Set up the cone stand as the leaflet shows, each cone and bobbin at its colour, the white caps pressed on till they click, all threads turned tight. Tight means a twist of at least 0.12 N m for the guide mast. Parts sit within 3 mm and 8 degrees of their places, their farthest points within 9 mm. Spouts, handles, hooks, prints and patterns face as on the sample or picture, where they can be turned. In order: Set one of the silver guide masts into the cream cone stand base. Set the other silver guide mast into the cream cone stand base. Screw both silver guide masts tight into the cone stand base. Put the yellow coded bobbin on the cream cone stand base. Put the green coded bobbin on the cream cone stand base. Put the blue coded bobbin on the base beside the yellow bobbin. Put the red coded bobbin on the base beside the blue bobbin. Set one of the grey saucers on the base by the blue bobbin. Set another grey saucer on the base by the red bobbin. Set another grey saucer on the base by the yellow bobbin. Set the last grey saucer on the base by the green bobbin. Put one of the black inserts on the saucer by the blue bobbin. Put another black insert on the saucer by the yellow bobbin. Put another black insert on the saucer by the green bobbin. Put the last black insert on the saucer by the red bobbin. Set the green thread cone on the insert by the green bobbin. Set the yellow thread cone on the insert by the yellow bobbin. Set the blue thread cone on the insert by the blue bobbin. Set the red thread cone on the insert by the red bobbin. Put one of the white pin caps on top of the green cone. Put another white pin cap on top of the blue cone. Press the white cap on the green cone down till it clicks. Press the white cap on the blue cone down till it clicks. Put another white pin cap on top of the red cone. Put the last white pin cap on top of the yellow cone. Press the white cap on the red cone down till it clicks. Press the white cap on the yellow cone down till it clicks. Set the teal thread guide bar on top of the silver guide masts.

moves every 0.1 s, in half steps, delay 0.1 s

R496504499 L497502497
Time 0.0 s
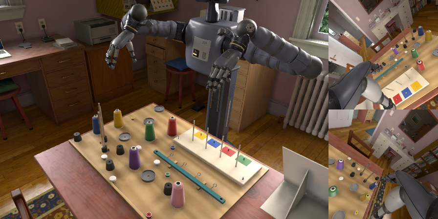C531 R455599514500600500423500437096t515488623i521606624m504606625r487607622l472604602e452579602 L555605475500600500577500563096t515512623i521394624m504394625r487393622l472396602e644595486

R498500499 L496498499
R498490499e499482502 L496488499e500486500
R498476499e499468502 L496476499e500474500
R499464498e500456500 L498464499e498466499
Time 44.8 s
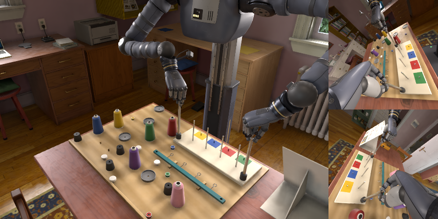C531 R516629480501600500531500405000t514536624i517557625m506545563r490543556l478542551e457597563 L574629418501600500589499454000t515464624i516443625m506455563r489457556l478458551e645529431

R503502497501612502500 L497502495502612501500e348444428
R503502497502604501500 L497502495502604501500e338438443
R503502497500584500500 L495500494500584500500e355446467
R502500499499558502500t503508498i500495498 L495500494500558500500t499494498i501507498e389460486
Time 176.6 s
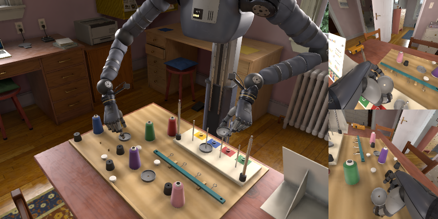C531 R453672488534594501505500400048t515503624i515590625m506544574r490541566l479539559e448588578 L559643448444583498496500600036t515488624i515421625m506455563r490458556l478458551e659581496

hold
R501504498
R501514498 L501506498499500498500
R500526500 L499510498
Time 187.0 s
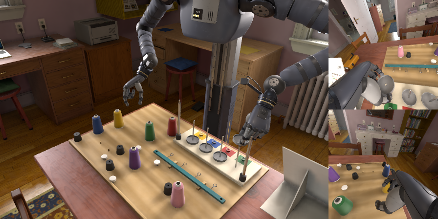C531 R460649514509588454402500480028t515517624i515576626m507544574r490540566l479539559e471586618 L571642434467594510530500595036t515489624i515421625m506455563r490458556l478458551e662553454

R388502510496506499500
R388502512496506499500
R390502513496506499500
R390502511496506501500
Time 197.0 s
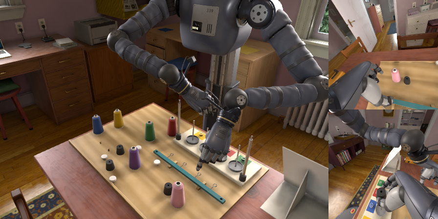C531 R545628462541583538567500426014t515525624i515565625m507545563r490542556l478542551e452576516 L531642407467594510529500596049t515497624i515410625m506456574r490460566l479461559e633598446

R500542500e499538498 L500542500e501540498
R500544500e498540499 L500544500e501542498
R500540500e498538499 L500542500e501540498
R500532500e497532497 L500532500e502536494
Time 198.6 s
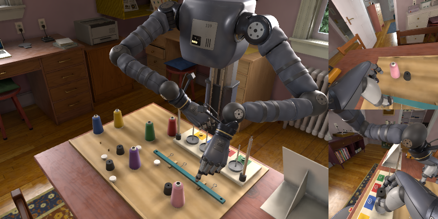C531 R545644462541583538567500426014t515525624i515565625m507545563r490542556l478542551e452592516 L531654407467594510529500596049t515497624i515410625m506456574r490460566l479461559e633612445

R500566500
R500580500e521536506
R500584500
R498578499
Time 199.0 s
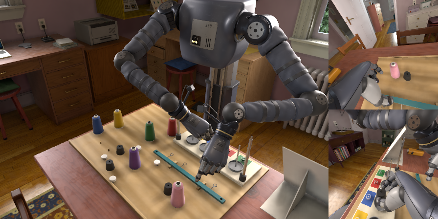C531 R545659462541583538567500426014t515525624i515565625m507545563r490542556l478542551e456599517 L531654407467594510529500596049t515497624i515410625m506456574r490460566l479461559e633612445

R499560502
R500538500t501511498i501489497
R500520500t500504499i500496499
R500510500t500499500i500501500
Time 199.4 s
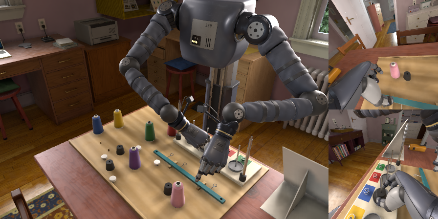C531 R545670462541583538567500426015t515525624i515565625m507545563r490542556l478542551e461606519 L531654407467594510529500596049t515497624i515410625m506456574r490460566l479461559e633612445

Rt500498500i500502500
R500504500t500497500i500503500
Rt500496500i500504500
Rt500493500i500509500m500499505r500500503l501498502
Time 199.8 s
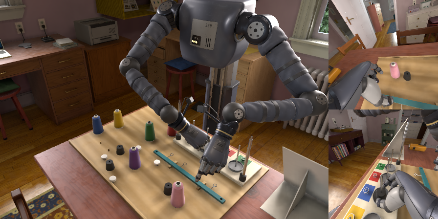C531 R545670462541583538567500426019t515522624i515568626m507545563r490542556l478542551e461607519 L531654407467594510529500596049t515497624i515410625m506456574r490460566l479461559e633612445

Rt500496500i500507500m500498507r500499504l500499503
Rm499498508r500498507l501498506
R500500500m499500506r500500504
R498488499m500501504r500500503l500500503
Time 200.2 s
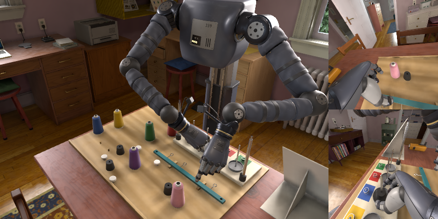C531 R545670462541583538567500426026t515518624i515576626m506542571r490541562l478540556e461607519 L531654407467594510529500596049t515497624i515410625m506456574r490460566l479461559e633612445

R494474500r500500502l500500502
R473464500500502500500m500500502r500500502
R448460501500506500500r500500502e453466517
R418464503500518500500l501500501e439464538
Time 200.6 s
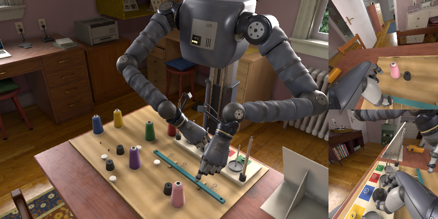C531 R541664462541583537567500425027t515517624i515576626m506543574r490541565l478539559e458604520 L531654407467594510529500596049t515497624i515410625m506456574r490460566l479461559e633612445

R396474504500528500500r500499501e432468559
R386482505500532500500e435472570
R386488504501532498500e445476573
R386494504501532498500e455480572
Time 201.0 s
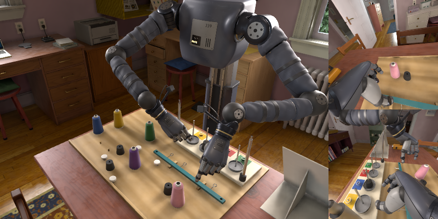C531 R519658462548583528550500413027t515517624i515576626m506543574r490540566l479539559e444597531 L530654407467594510529500596049t515497624i515410625m506456574r490460566l479461559e633612445

R386500504500534500500e462482572
R386506505500534500500e469486568
R386510505500534500500e475488562
R386514504500532500500
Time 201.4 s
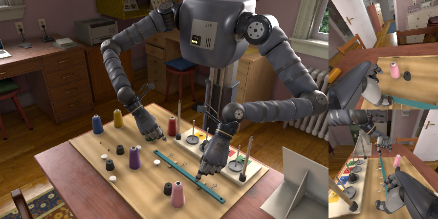C531 R495658462554583515527500404027t515517624i515576626m506543574r490540566l479539559e436594546 L531654407467594510529500596049t515497624i515410625m506456574r490460566l479461559e633612445

R388520504500532500500
R388524504500534500500
R390528505500534500500
R394528504500530500500
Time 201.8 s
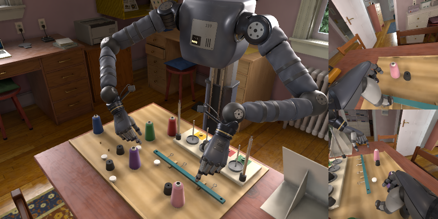C531 R471662462556583501502500400027t515517624i515576626m506543574r490540566l479539559e433594558 L531654407467594510529500596049t515497624i515410625m506456574r490460566l479461559e633612445

R403526504500524500500e501504517
R427520501500514500500
R452514500499506502500
R481510501
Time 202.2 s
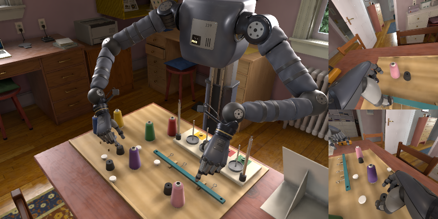C531 R452666462556583493488500401027t515517624i515576626m506543574r490540566l479539559e434596562 L530654407467594510529500596049t515497624i515410625m506456574r490460566l479461559e633612445

hold
R500502500
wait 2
R500510500
R500520500
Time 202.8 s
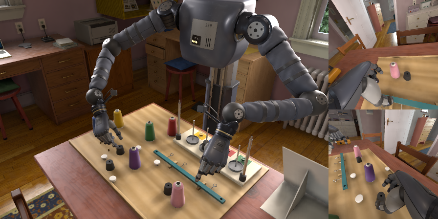C531 R451667462555583493487500401027t515517624i515576626m506543574r490540566l479539559e434597562 L531654407467594510529500596049t515497624i515410625m506456574r490460566l479461559e633612445

R500530500
R501532498
R500530500
R500522500t500504500i500495500
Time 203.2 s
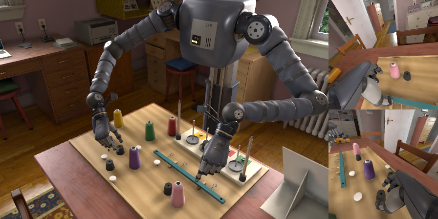C531 R451672462555583493487500401027t515517624i515576626m506543574r490540566l479539559e436600560 L531654407467594510529500596049t515497624i515410625m506456574r490460566l479461559e633612445

R500516500t500505500i500494500
R500510500t500505500i500494500
R500506500t500504500i500494500
Rt500504500i500494500
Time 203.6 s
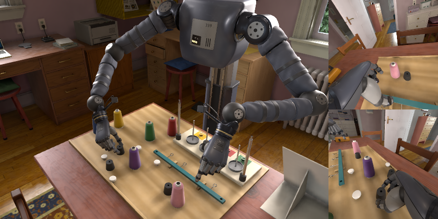C531 R451675462555583493487500401020t515522624i515571626m506543574r490540566l479539559e438602560 L531654407467594510529500596049t515497624i515410625m506456574r490460566l479461559e633612445

Rt500504500i500494500
Rt500501500i500498500
Rt500505499i501494498m500500499
Rt501511497i502488496m500500497r500500497l500500498
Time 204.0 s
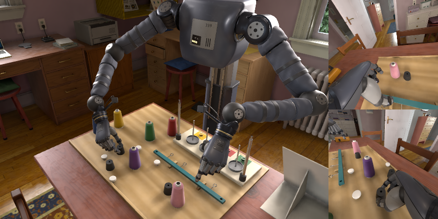C531 R451675462555583493487500401016t515524625i515567626m506543574r490540566l479539559e438602560 L531654407467594510529500596049t515497624i515410625m506456574r490460566l479461559e633612445

Rt501515496i502485495
Ri502486496m500500497r500500497l501500497
R500500500m500500497r500500497
R500488500m500500497l501501498
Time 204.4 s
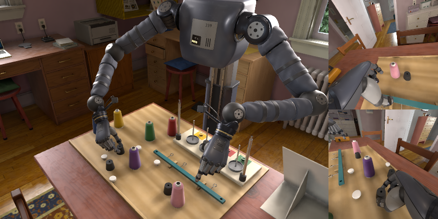C531 R451676462555583493487500401014t515525624i516565625m506543571r490540563l479539557e438602560 L531654407467594510529500596049t515497624i515410625m506456574r490460566l479461559e633612445

R502474501m500500497r500500497l500500498
R509456498500494500500
R523446494500486500500m500500497r500501497l500500498e480462498
R540450491502476501500
